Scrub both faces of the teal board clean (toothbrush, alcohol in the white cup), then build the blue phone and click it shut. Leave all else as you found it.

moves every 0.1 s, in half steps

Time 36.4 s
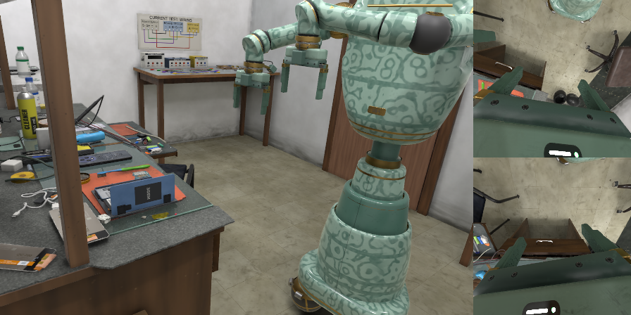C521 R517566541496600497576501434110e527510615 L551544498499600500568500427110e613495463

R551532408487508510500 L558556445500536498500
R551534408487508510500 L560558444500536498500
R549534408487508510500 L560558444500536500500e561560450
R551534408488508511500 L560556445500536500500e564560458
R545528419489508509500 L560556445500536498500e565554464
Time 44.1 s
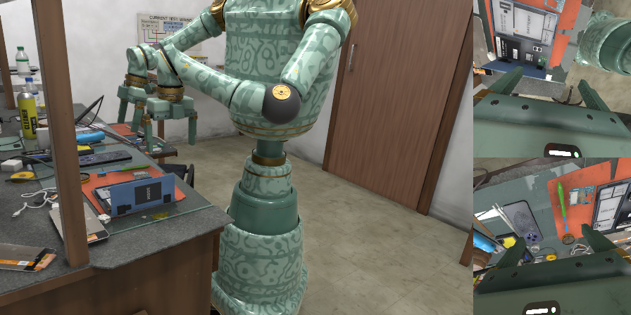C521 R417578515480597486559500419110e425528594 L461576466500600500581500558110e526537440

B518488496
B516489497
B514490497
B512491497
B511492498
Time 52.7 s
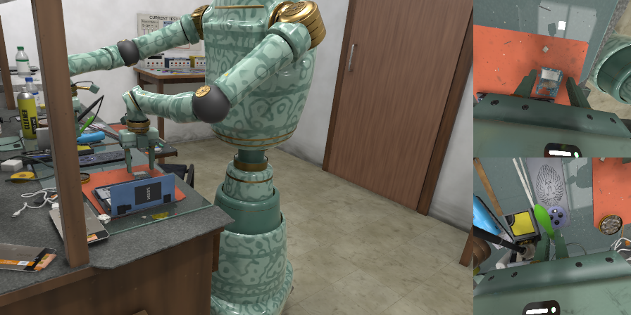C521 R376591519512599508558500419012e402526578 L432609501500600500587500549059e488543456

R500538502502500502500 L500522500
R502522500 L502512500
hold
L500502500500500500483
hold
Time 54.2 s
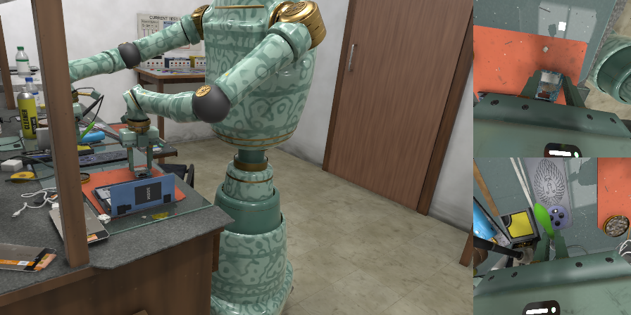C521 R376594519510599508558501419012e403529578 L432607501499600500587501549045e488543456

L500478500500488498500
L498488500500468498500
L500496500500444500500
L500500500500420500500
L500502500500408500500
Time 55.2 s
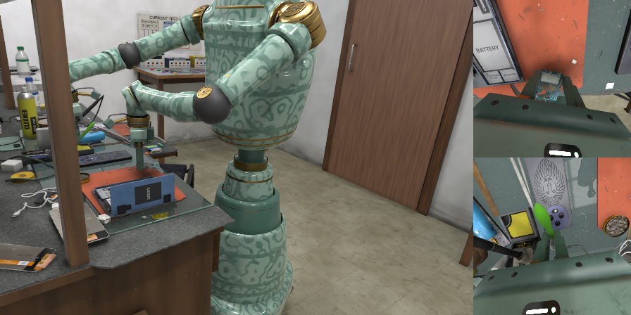C521 R376594519510599508558501419012e403529578 L432605501500600500467500594045e489544456

R502492502 L500500500498406500500
R502468502 L500500500498404500500
R508452497498502502500 L500498500500404502500
R525460495492502511500 L502498500500406502500
R541486493485500518500 L502500502500406500500e505510509
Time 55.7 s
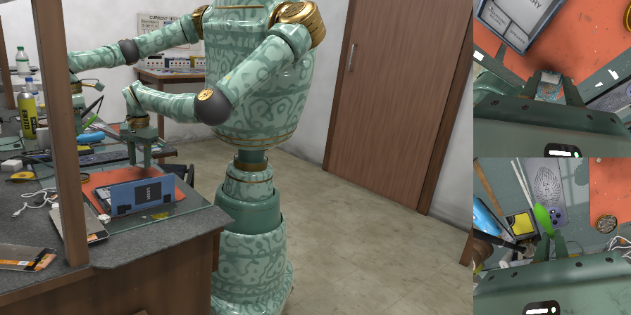C521 R379586518504600505557501418012e402526582 L431605501499600500405499532045e489545457

R554514491481500524500 L502500502498404500500
R558526488478500527500 L502500500498414500500
R560528486478500529500 L500498500500432500500
R562530486478500529500 L493500491500452500500
R562530486478500529500 L483500476500472500500
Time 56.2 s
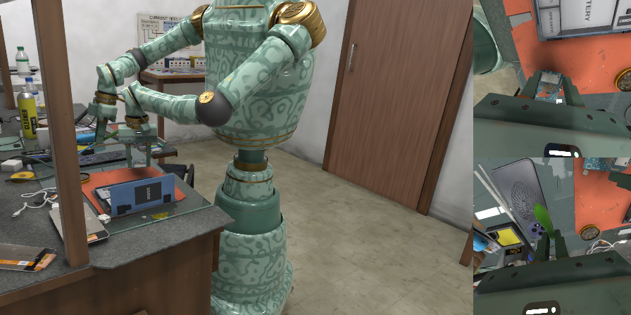C521 R396594515477596485557501418012e406534594 L430605500500600500405500469045e490546458

R560528488478500529500 L468500453500478500500
R562526486478500529500 L456502436500476502500
R562526486478500529500 L449504427500472502500
R560526488478500529500 L448504422500472502500
R559524480480500528500 L454508433500476502500
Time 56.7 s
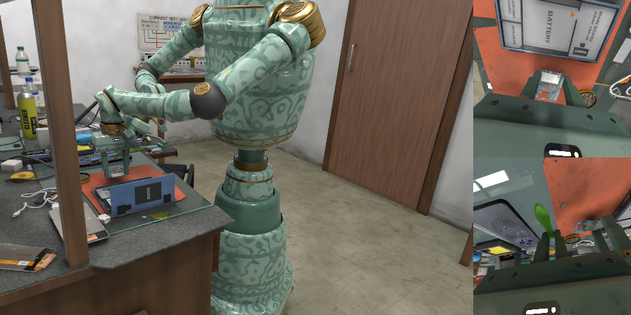C521 R412602511453582467557500418012e416547597 L418606482500600500415500447045e486542458

R557522469483500524500 L471520458500484502500
R551522450488500517500e541544453 L487526478
R546522431e536536430 L495522491498498502500
R535518432498500502500e530526429 L498514498
R523516453e521514450 L500506500
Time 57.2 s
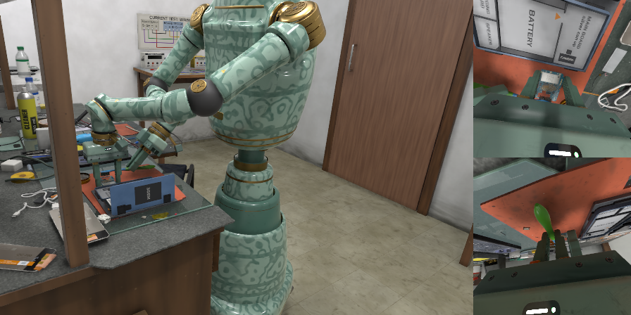C521 R424607496445574462557500418012e427558584 L415611477500600500418500442045e484540461

R511514475e512506473
R503514490e504502488
R500512498
R500506500500500500500
hold
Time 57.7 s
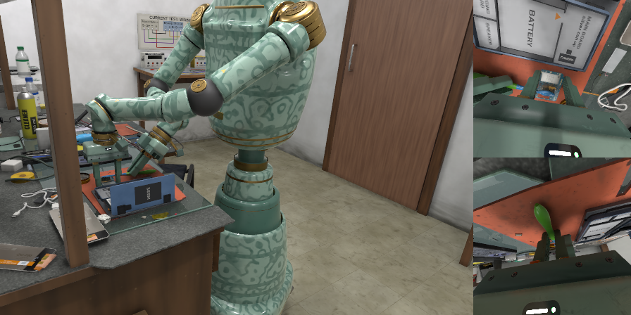C521 R425610493444574461557500418012e428559580 L415611477499600500418499442045e484540461

hold
hold
hold
R505506505
R513506510
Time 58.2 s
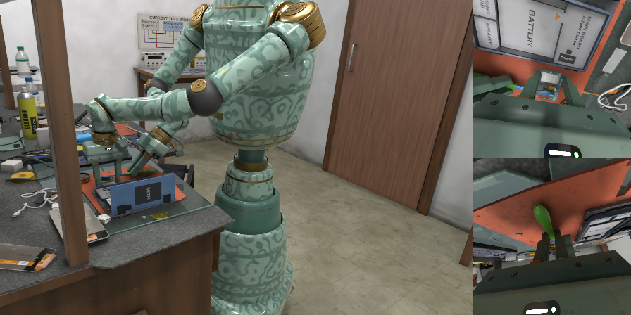C521 R425610494444573461557500418012e428559580 L415611477500600500418500442045e484540461

R518506515
R517506512
R502506502
R489506492
R480506485
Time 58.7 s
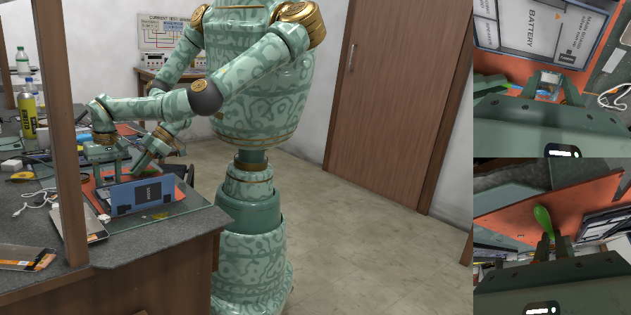C521 R427610494444573461557500418012e429560581 L415611477499600499419499442045e484540461

R472506480
R472506480e488488482 L502504500
R478504487e488490486
R492504497e497498496
R509504509e505504505
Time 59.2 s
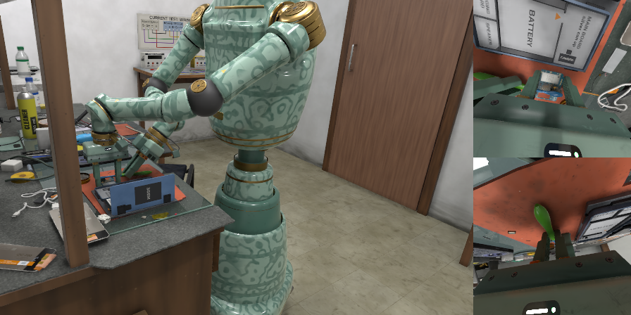C521 R423610491444574461557500418012e427558578 L415611477500600500418500442045e484540461

R520504515e509506509
R526504520e511510512
R526504520e511510512
R522504515e511508508
R507504505e504502499
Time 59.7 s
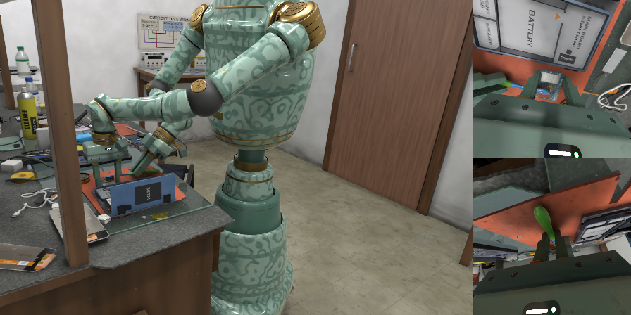C521 R428610494444573461557500418012e430560581 L415611477499600500418499442045e484540461

R491504493e495496491
R480504485e492492487
R474504482e492492485
R474504482e490492485
R478504485e492492487
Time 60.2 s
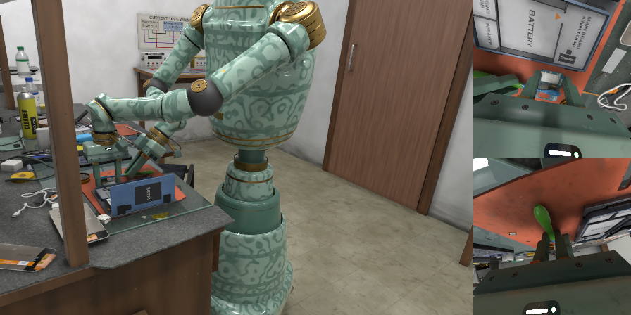C521 R423610491444574461557500418012e428558578 L415611477499600500419499442045e484540461

R495504495e499498496
R511504508e505504505
R522504515e511508510
R526504518e511510512
R526504518e511510510
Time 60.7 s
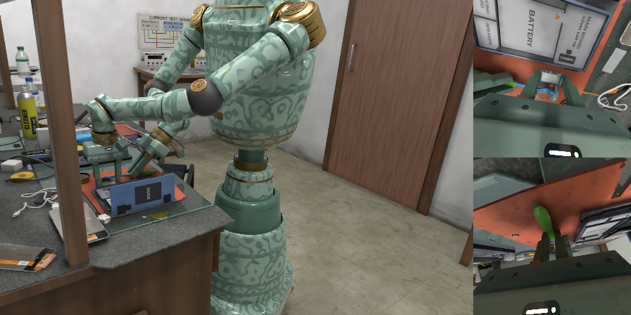C521 R427610492444573461557500418012e429559579 L415611477499600500418499442045e484540461

R522504515e511508510
R507504505e504502501
R491504493e495496491
R480504485e492492487
R476504483e490492487
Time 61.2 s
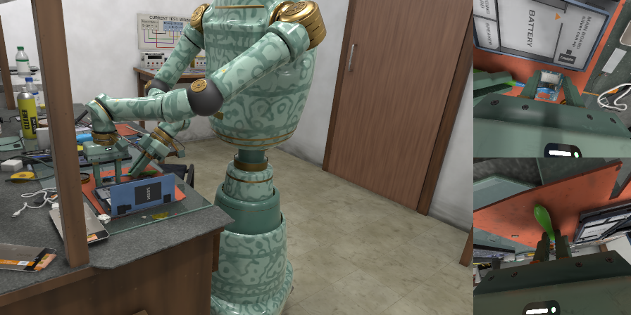C521 R426610492444573461557500418012e429559579 L415611477499600499419499442045e484540461

R476504485e490492487
R478504485e492492487
R495504495
R511504508
R522504515
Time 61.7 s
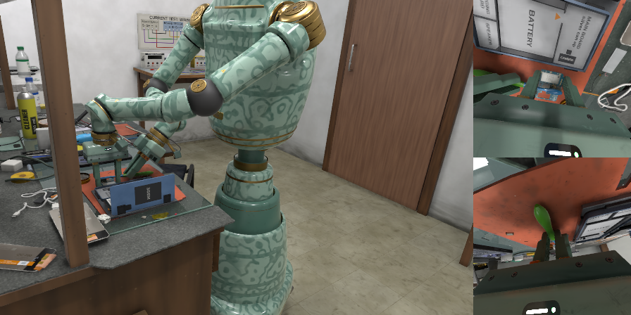C521 R424610490444573461557500418012e428558577 L415611477500600500418500442045e484540461

R528504518
R528504518
R524504515
R507504505
R489504492e491494491
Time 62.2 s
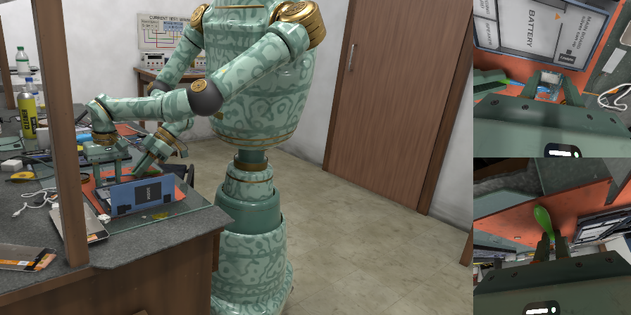C521 R429610493444573461557500418012e431561580 L415611477499600499418499442045e484540461

R478504487e486490486
R474504484e488490486
R474502484e490490487
R478502487e491492489
R494502497e498498498
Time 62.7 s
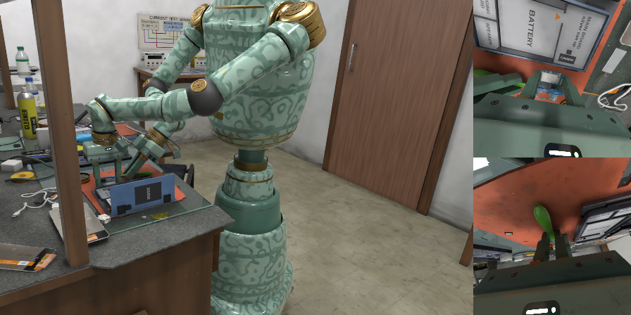C521 R423610489445574462557500418012e428558577 L415611477500600500418499442045e484540461

R511502510e505504507
R520502517e509508511
R526502520e510510513
R526502520e511508512
R520502517
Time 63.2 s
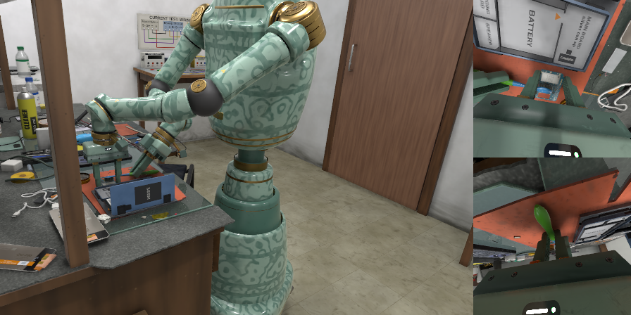C521 R428610493444573461557500418012e429560579 L415611477500600500418499442045e484540461

R503502506
R489502494
R480502487
R476502483
R474502482
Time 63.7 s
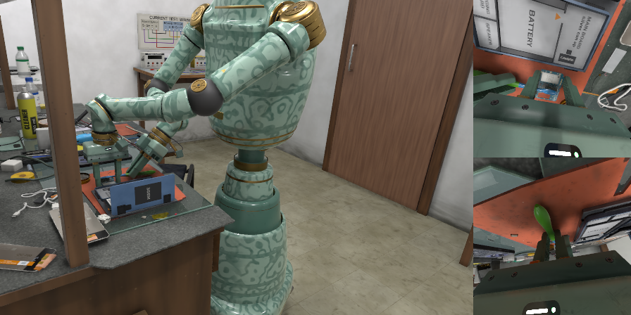C521 R424610491445574461557500418012e429559579 L415611477499600500419499442045e484540461

R478502487
R494502499
R511502510e501502504
R522502517e505504509
R526502520e509508511
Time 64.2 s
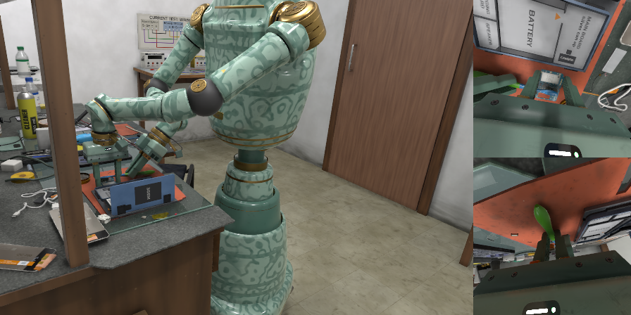C521 R425610492444573461557500418012e428559579 L415611477500600500418499442045e484540461

R524502519e511508512
R520502517e509508509
R505502505e502502500
R489502492e495496491
R480502485e491492489
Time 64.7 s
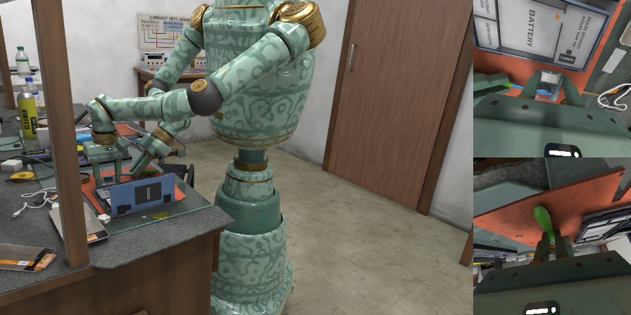C521 R426610493444573461557500418012e429559580 L415611477499600499418499442045e484540461

R476502485e489492488
R476502485e490490487
R478502487
R494502497
R509502509
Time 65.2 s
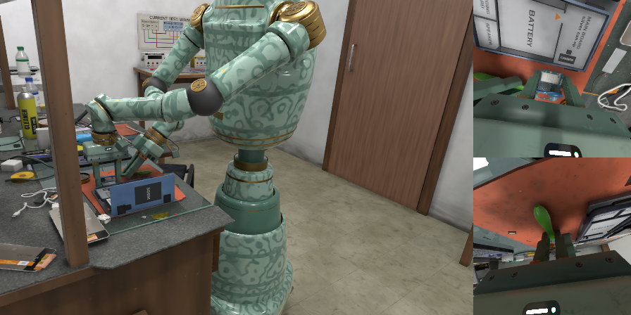C521 R422610491444574461557500418012e427558578 L415611477500600500418500442045e484540461

R513502510
hold
hold
hold
R511502508
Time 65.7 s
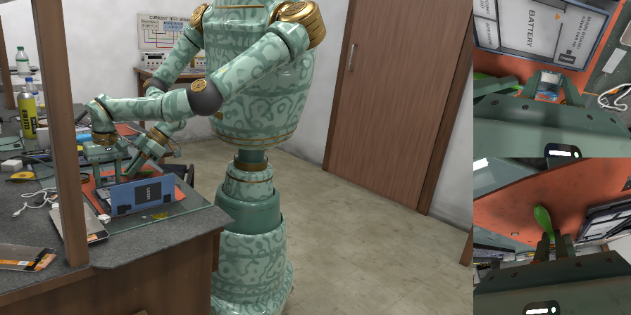C521 R423610492444573461557500418012e428558579 L415611477500600500418499442045e484540461

R520502515
R524502519
R522500519
R509488519e498500514
R493476525e485492520
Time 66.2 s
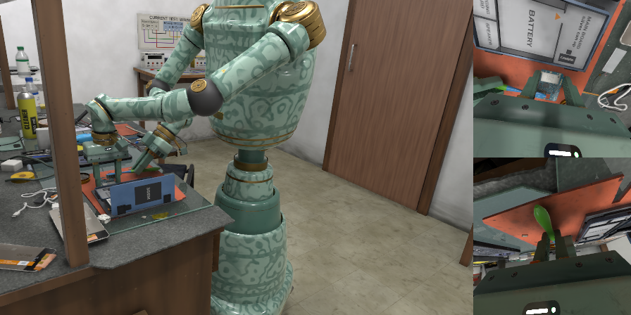C521 R427608497445574461557500418012e429560583 L415611477499600500418499442045e484540461

R470472542e474480543
R456476561e467472562
R458482555e470472557
R471490538e481478540
R485494520e491488519
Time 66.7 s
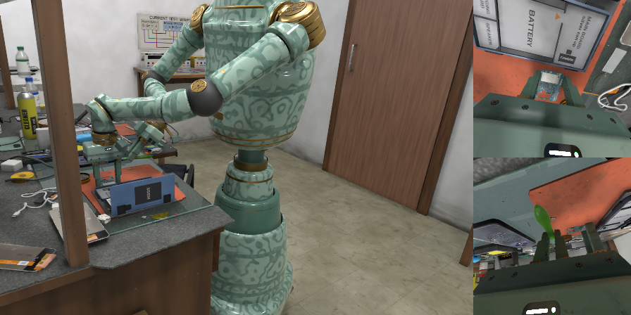C521 R418603510445574461557500418012e422553596 L415611477500600500418500442045e484540461

Re499496506
hold
hold
hold
R485494504505500493500
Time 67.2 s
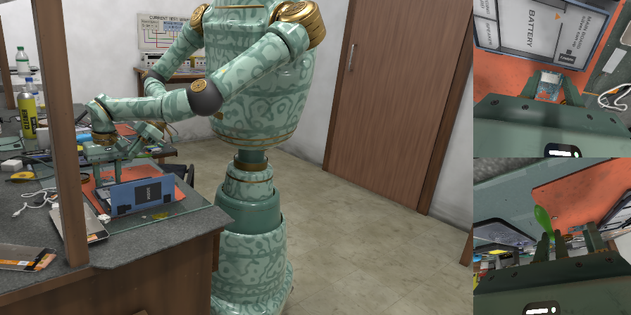C521 R418603510445574462557500418012e422553597 L415611477500600500418499442045e484540461

R469488506512500485500
R455482508517500480500
R446478511520500474500
R442474512520500470500
R440472512522500471500e457446492
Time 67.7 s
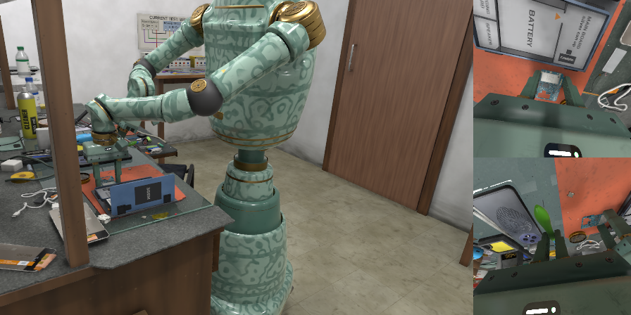C521 R404597513464590475557501418012e413543597 L415611477500600500418499442045e484540461

R442470512522498471500
R442470512522498471500
R442472512520500470500
R444470513520500470500 L502500500
R444470515522500471500 L502484500502500500500
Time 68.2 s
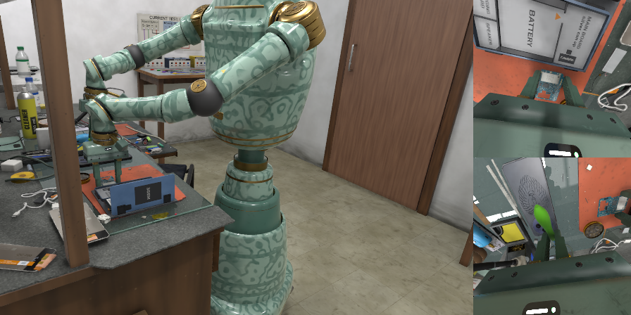C521 R388589517491599494558500418012e404531592 L415611478500600500419500442045e484540461

R444470513522500473500 L500464502506500503500
R448474511520500474500 L497458504513500512500
R454486510517498476500 L497464506522498519500
R473516506512500485500 L497466506527498522500
R490544503 L495466505529498522500
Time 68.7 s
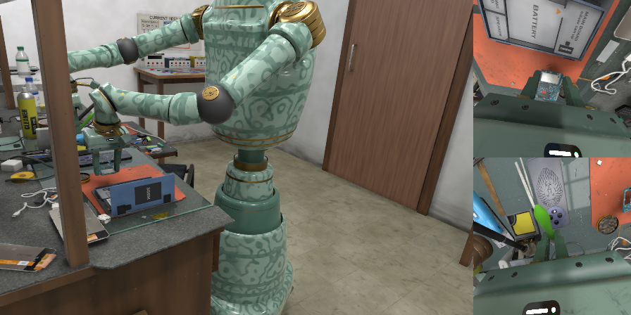C521 R376588519512599509558500419012e402525579 L414601478485597517419498441045e491542451

R500550502 L495466505527498522500
R502540502 L495466505527498522500
R502522502 L495466505529498524500
L495464505527498524500
L495464505527498522500
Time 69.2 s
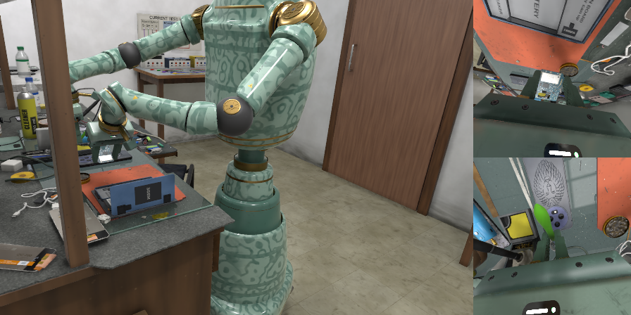C521 R376595519510599508558501419012e403529578 L412591480465584541421497438045e502547444

L493464505527498522500
L494464503527498524500
L496462503527498524500
L496462503527496524500
R502500502 L496462503529496522500
